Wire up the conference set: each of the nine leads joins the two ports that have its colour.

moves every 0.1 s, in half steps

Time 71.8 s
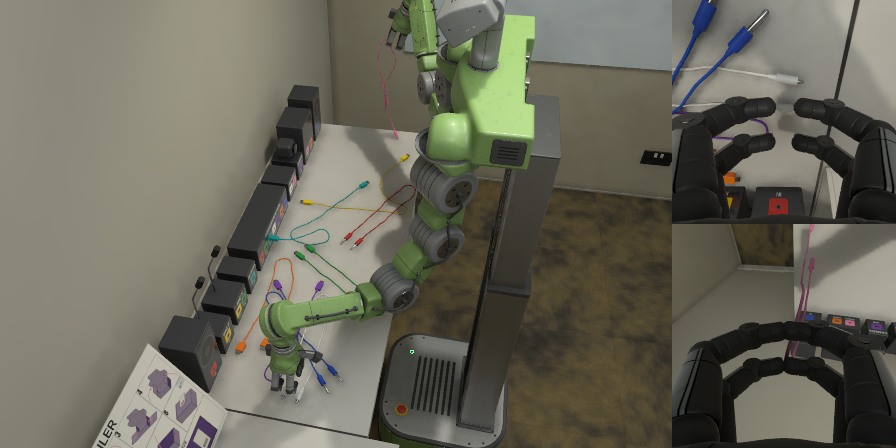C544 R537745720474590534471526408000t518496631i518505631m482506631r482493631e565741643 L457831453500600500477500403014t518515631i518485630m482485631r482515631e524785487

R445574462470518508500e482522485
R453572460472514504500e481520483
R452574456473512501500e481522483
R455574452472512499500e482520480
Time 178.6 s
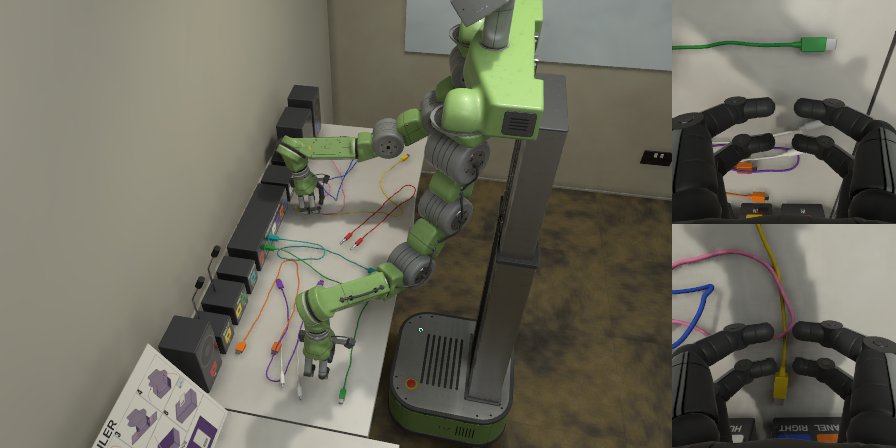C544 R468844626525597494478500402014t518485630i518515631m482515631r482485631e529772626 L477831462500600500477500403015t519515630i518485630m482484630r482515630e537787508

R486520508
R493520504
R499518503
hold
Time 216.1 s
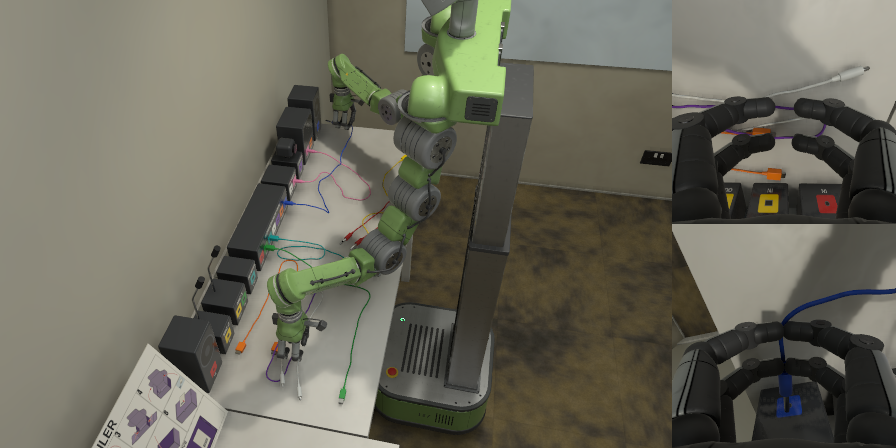C544 R495835734505600497467499406000t519493631i518507631m482508630r482492630e538774675 L460831476500600500477500403015t519515630i518485630m482484630r482515630e520787521

R471542521503480501500
R481526504
hold
Rt500515489i500477482m500478484r500523484
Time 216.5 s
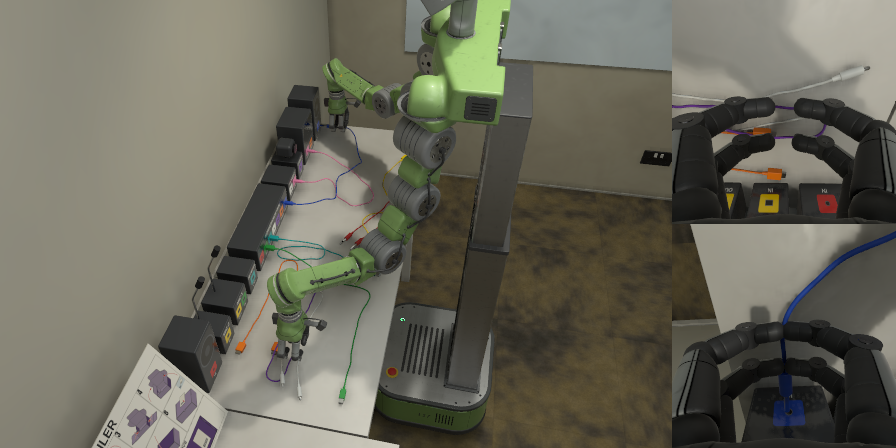C544 R490841738505600498475500403000t519494630i518506631m482508630r482492630e535773678 L460831476500600500477500403015t519515630i518485630m482484630r482515630e520787521

Rt500512492i500481487m500483489r500518489
Rt500508495i500487492m500488493r500512493
hold
R499500498
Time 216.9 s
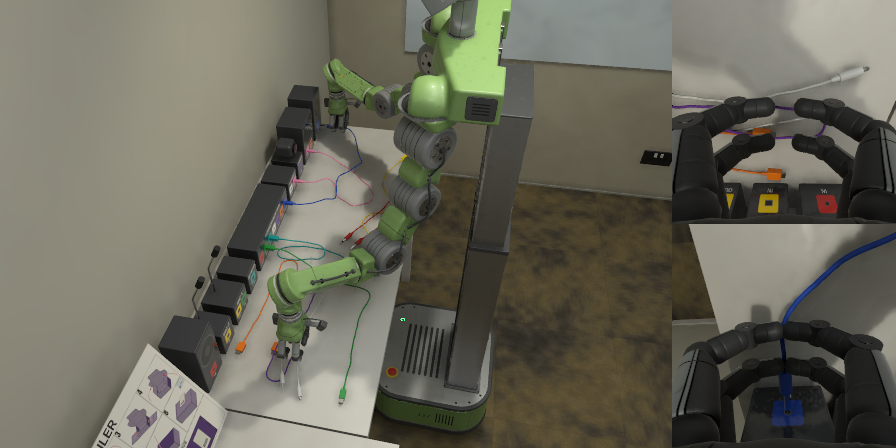C544 R490841737505600499475500403000t519493631i518506631m482508630r482492630e535773678 L460831476500600500477500403015t519515630i518485630m482484630r482515630e520787521

R496498497499500498500
R495498498500500496500
R494500501
R492502502
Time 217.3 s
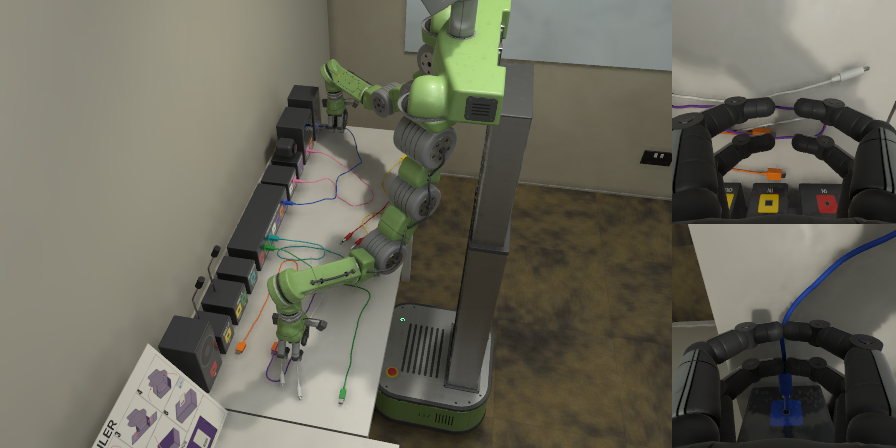C544 R489841737507600499475500403000t519493631i518506631m482508630r482492630e533771679 L460831476500600500477500403015t519515630i518485630m482484630r482515630e520787521

R489500501
R490498503
R492496502
R494498501
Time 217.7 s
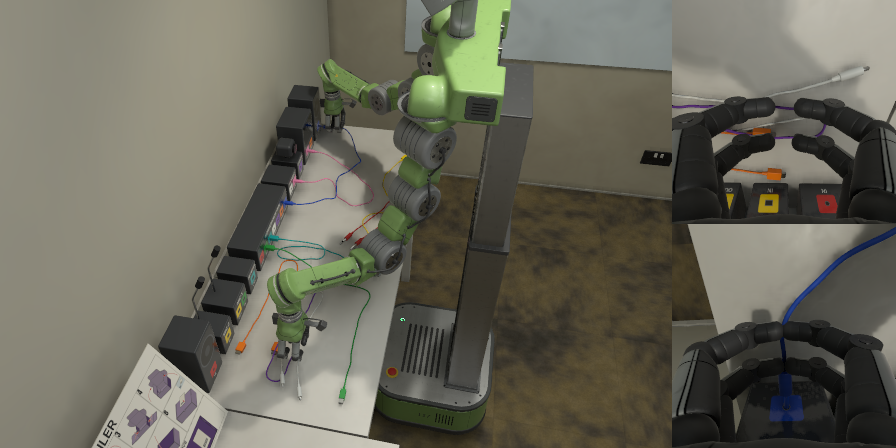C544 R487842738507600499475500403000t519493631i518506631m482508630r482492630e531770680 L460831476500600500477500403015t519515630i518485630m482484630r482515630e520787521

hold
Rt500509493i500485490m500486491r500514491
Rt500511492i500483488m500484489r500516489
Rt500513491i500481486m500482488r500518488
R496496500t500515488i500478482m500479484r500522484
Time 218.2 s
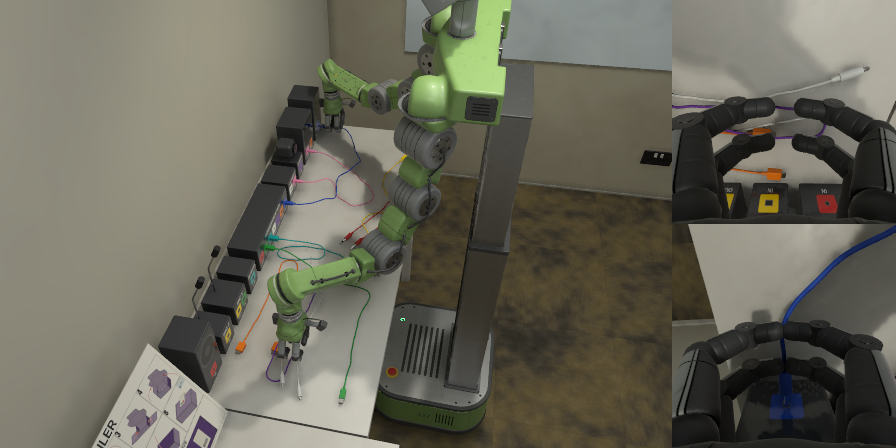C544 R486842738507600499475500403000t519493631i518506631m482508630r482492630e531770680 L460831476500600500477500403015t519515630i518485630m482484630r482515630e520787521

R489496501t500516487i500475480m500476482r500524482
R483494503t500517487i500474479m500476481r500525481
R478494505
R483496503
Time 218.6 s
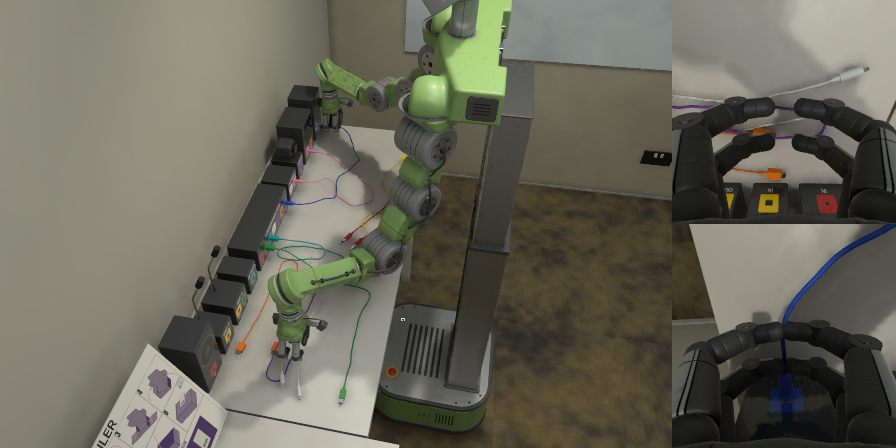C544 R484842738507600498475500403000t518494631i518506631m482508630r482492630e529768682 L460831476500600500477500403015t519515630i518485630m482484630r482515630e520787521

R488494502
hold
hold
R494496501
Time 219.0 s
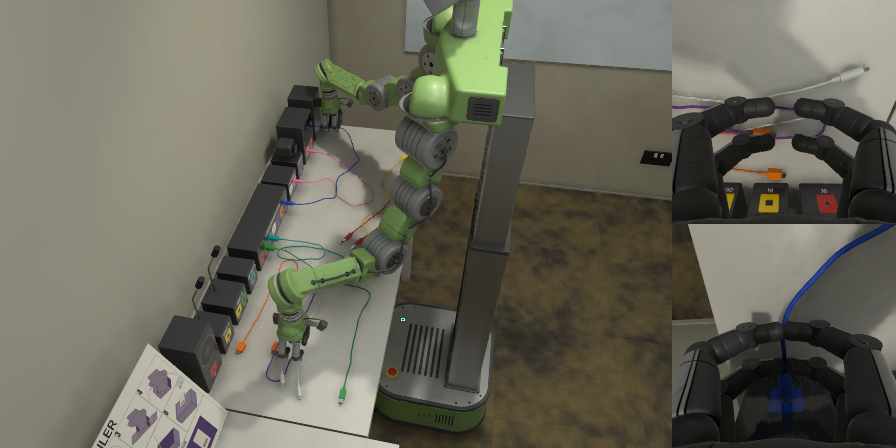C544 R484841738507600498475500403000t518494631i518506631m482508630r482492630e529767682 L460831476500600500477500403015t519515630i518485630m482484630r482515630e520787521

R500496500
R500492500
R498490501
R494490501
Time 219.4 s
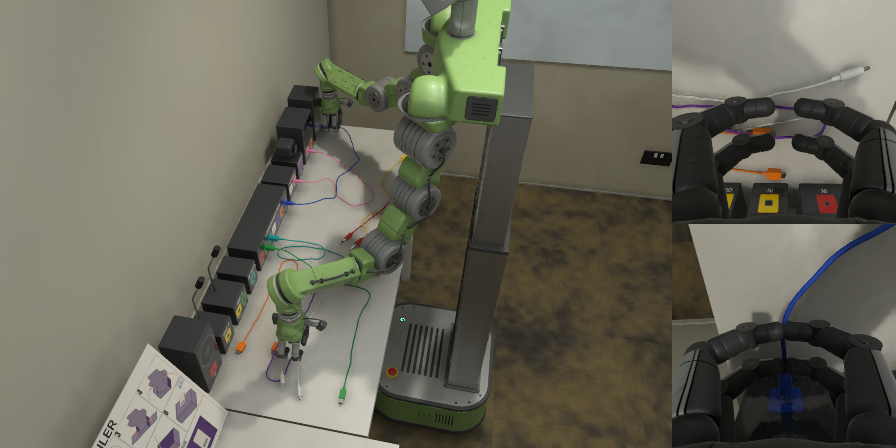C544 R484841738507600499475500403000t518494631i518506631m482508630r482492630e529768681 L460831476500600500477500403015t519515630i518485630m482484630r482515630e520787521

R489490501m500475481
R487492501
R485494502
R483494503
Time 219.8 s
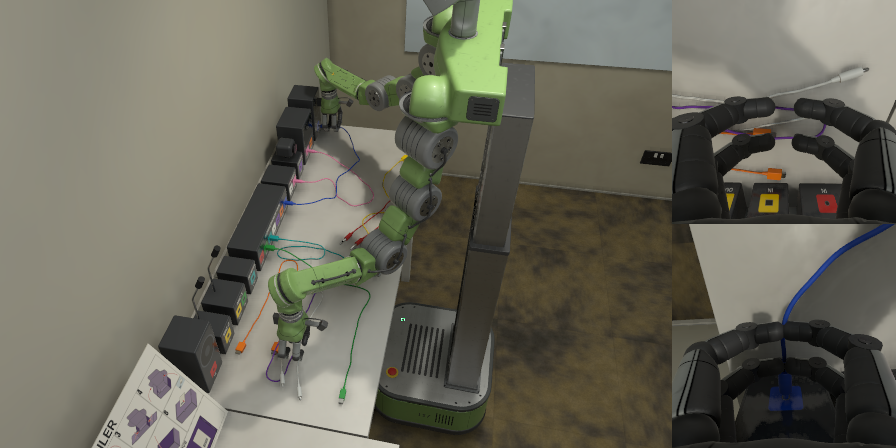C544 R484841738507600498474500403000t518494631i518506631m482508631r482492631e529767682 L460831476500600500477500403015t519515630i518485630m482484630r482515630e520787521

R482494505
hold
R484492504501500502500
hold
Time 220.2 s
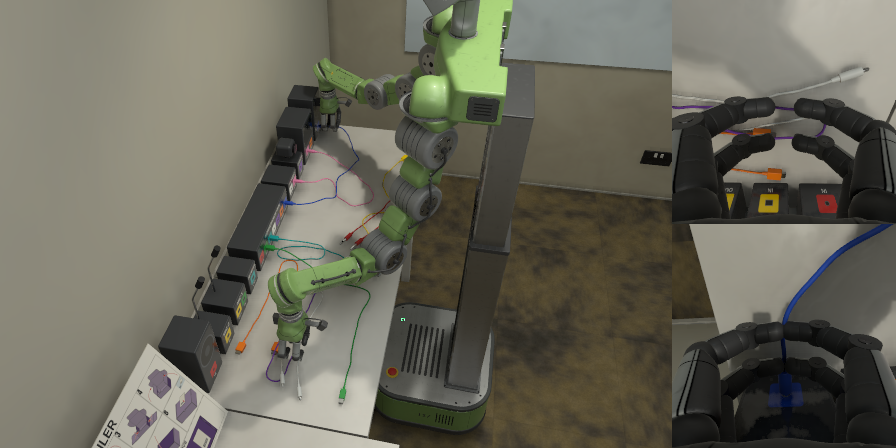C544 R483841739507600498475500403000t518494631i518506631m482508631r482492631e528766682 L460831476500600500477500403015t519515630i518485630m482484630r482515630e520787521

hold
R488492502
R480492505
R475492505
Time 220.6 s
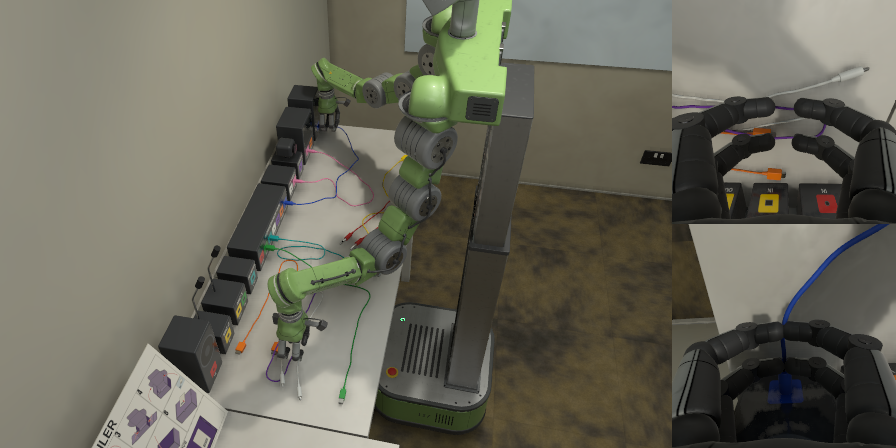C544 R481841739508600498474500403000t518494631i518506631m482508631r482492631e526765683 L460831476500600500477500403015t519515630i518485630m482484630r482515630e520787521

R472490507
R472488507
R474488507
R482492505
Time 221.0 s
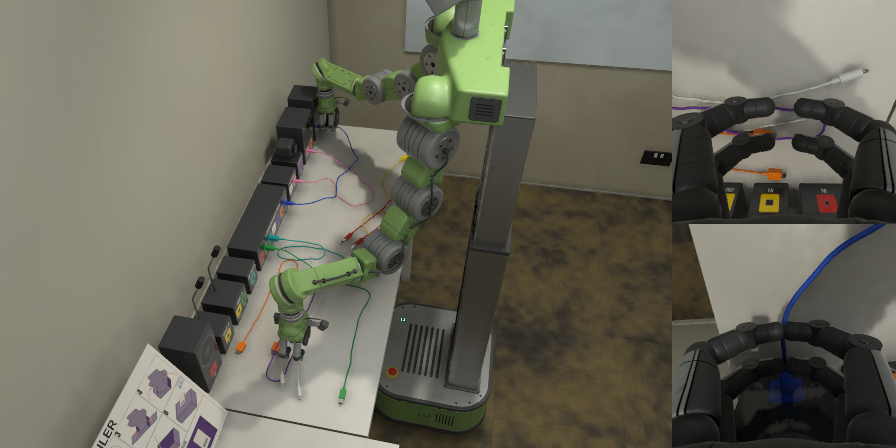C544 R481841739508600498474500403000t518494631i518506631m482508631r482492631e525763684 L461831476499600500477500403015t519515630i518485630m482484630r482515630e520787521

R489494504r500525480
R492496502
R496496500
R496498500
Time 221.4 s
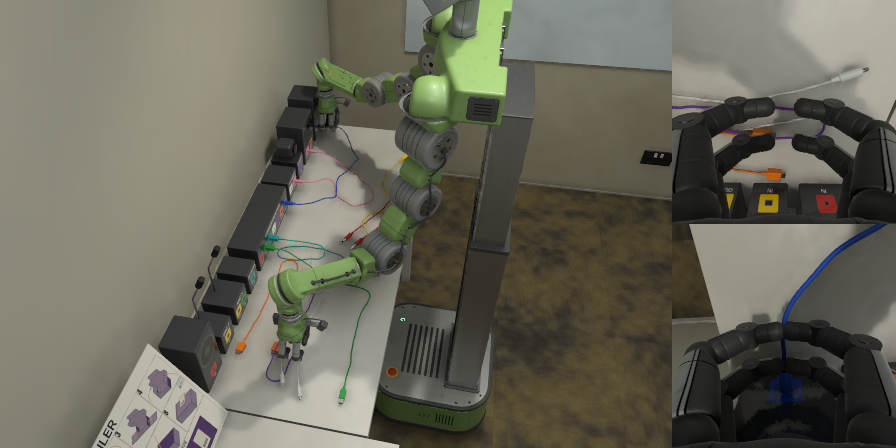C544 R481841739507600498474500403000t518494631i518506631m482508631r482492631e526765683 L460831476500600500477500403015t519515630i518485630m482484630r482515630e520787520

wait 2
Ri500475480
Rt500511491i500482486m500482486r500519486
Rt500500497i500497495m500496495r500505495
Rt500492499i500508499m500506499r500494499
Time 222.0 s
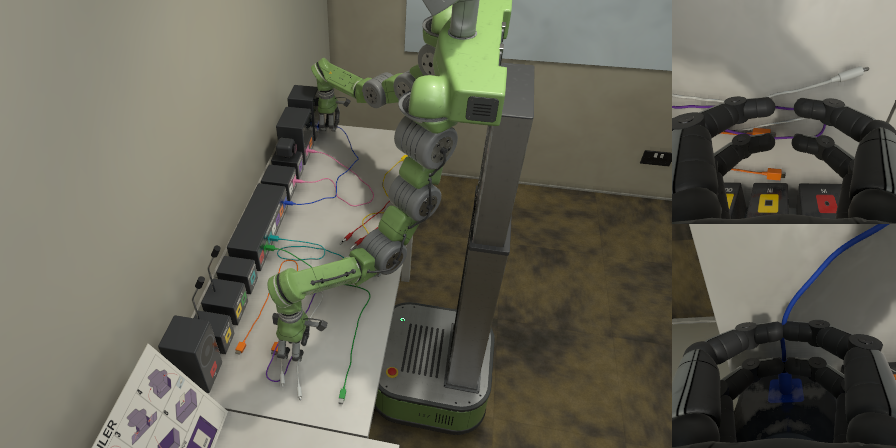C544 R481841739507600498474500403000t518493630i518506631m482508631r482492631e527765683 L460831476500600500477500403015t519515630i518485630m482484630r482515630e520787521

Rt500491500i500510500m500508500r500493500
Rt500492501i500510501m500508501r500492501
Rt500497501i500505501m500508502
Rr500498500
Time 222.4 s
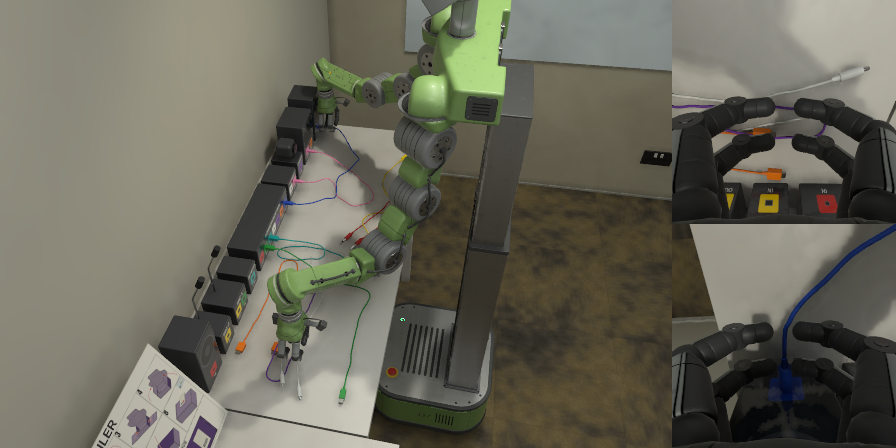C544 R480841739507600499475500403016t518484631i518516630m482515630r482484630e526765683 L460831476500600500477500403015t519515630i518485630m482484630r482515630e520787521

Rt500501500m500501501r500501500
Ri500499500m500498500
R505492497
R510470497
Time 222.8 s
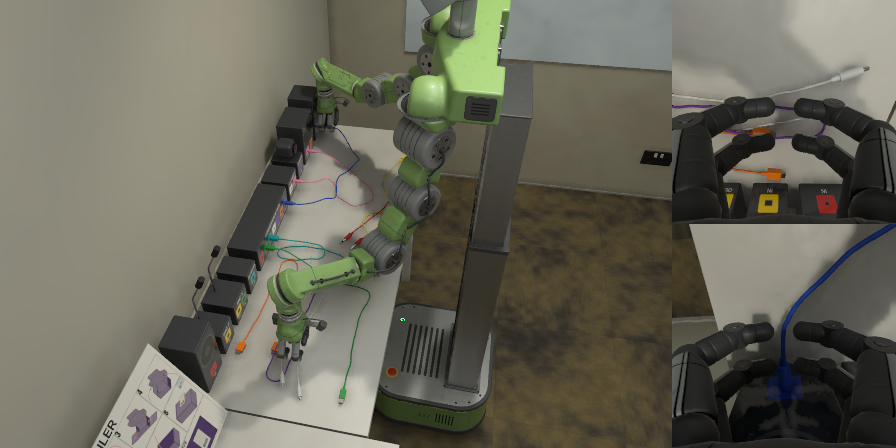C544 R480841739507600499475500403015t518485631i518515630m482516631r482485630e527765683 L460831476500600500477500403015t519515630i518485630m482484630r482515630e520787521

R516450489500502500500
R519448455499508498500
R519462419498514497500
R514478394497516495500
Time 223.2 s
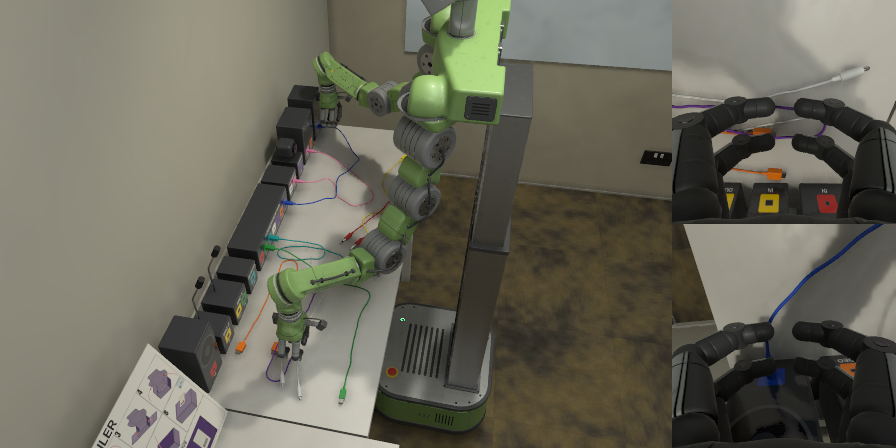C544 R484831730507600498469501405014t518485631i518515630m482515631r482485630e532771675 L460831476500600500477500403015t519515630i518485630m482484630r482515630e520787521

R506492384497518495500
R500500381496520493500
R498502382494522494500
R495500384494524494500
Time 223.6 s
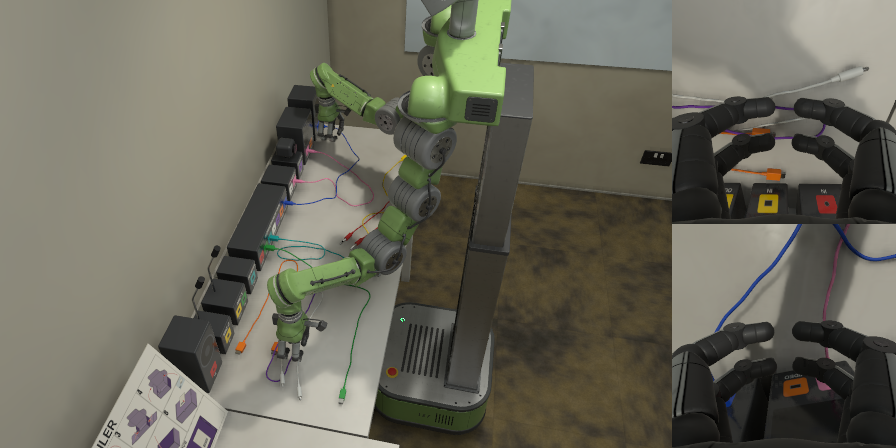C544 R484830705510599496456500410014t518485631i518515630m482515631r482485630e537777660 L460831476500600500477500403015t519515630i518485630m482484630r482515630e520787521

R492500383494524494500
R487500382494526494500
R484500381494526494500e507498459 Le500502500
R480500383494526494500e506486465 Le500504500
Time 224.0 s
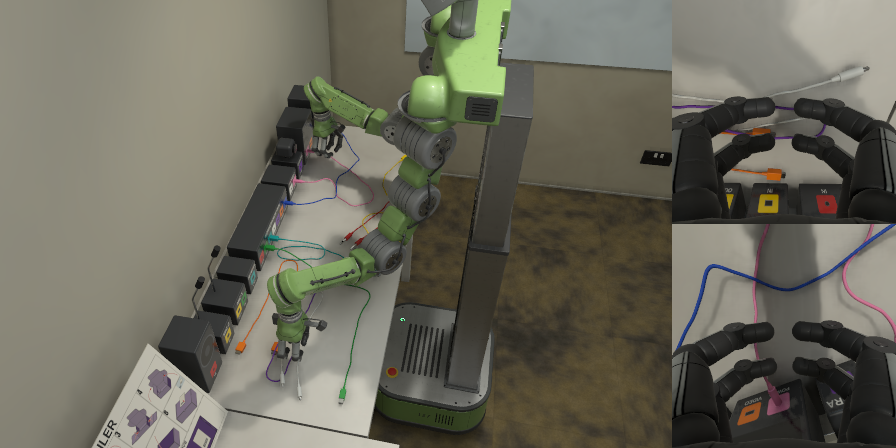C544 R481829680513599491440500420014t518485631i518515630m482515631r482485630e540779650 L460831476500600500477500403015t519515630i518485630m482484630r482515630e520788521

R481500384493528495500e503486469 Le497504499
R481500384493528495500e500496470
R481500384493528495500e498500471
R484500385493528495500e499504473
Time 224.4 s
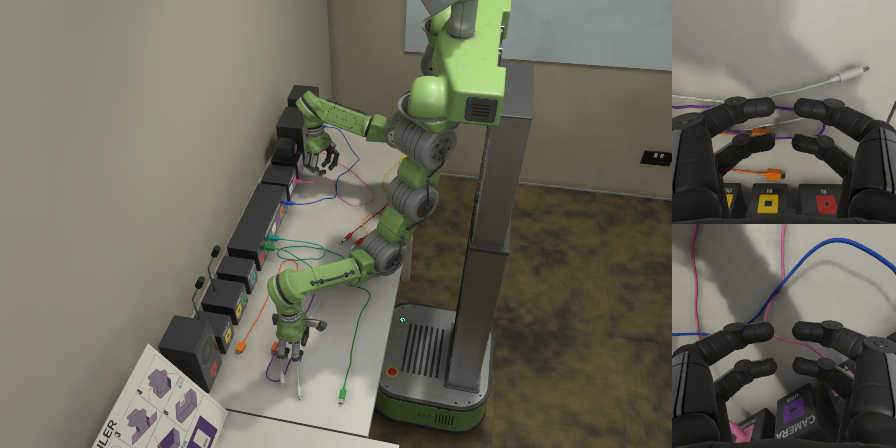C544 R476829655514598485425500434014t518485631i518515630m482515631r482485630e541778643 L460831476500600500477500403015t519515630i518485630m482484630r482515630e520788520

R486498384494528497500e497510474
R486498384494526497500e497516474
R489498385492526498500
R490500387492526498500
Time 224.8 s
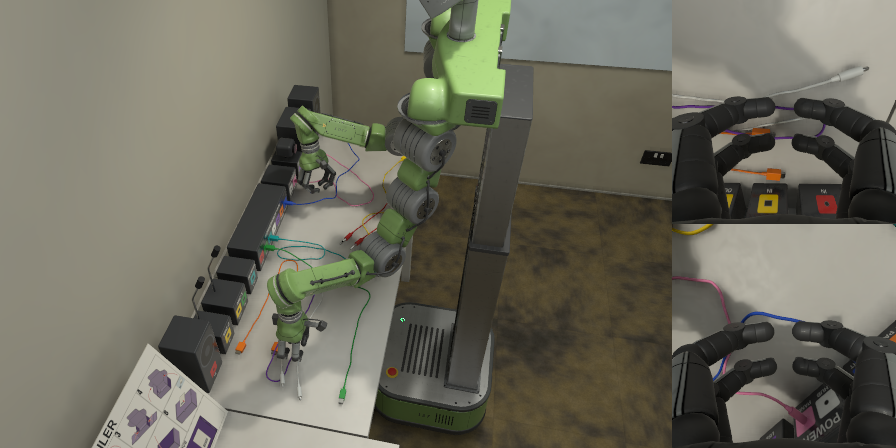C544 R472829630513597479413500450014t518485631i518515630m482515631r482485630e540781638 L460832476500600500477500403015t519515630i518485630m482484630r482515630e519789520

R489498385492526498500
R489498385492524498500
R491500386492524498500e491512484 Le501484502
R491500386493524499500
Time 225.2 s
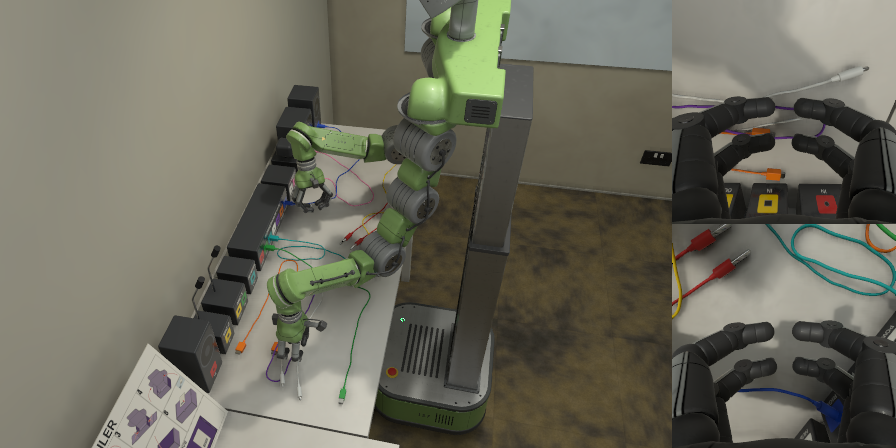C544 R469829605510596472406500467014t518485631i518515630m482515631r482485630e538784632 L459831476500600500477500403015t519515630i518485630m482484630r482515630e520788520

R492500388493522499500
R494504387493520499500
R493502389494518501500
R495500409496512500500
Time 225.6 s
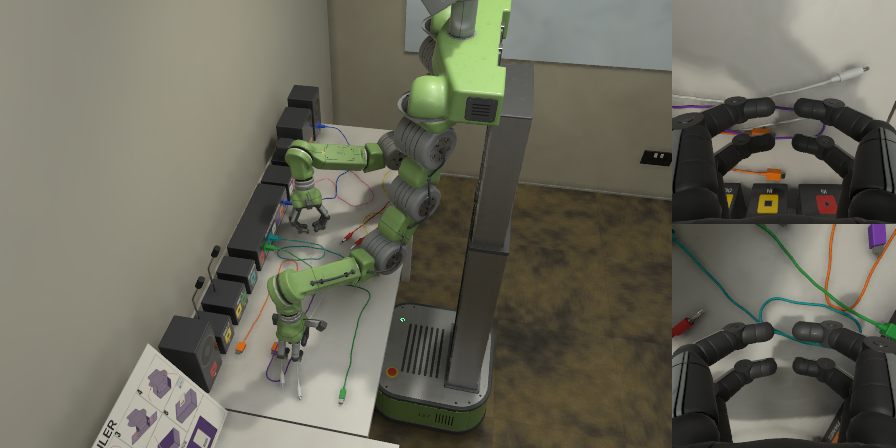C544 R467829581506595468402500481014t518485631i518515630m482515631r482485630e535784625 L460832476500600500477500403015t519515630i518485630m482484630r482515630e520787521

R499500432496506500500
R500500463
R500498488498502501500
hold
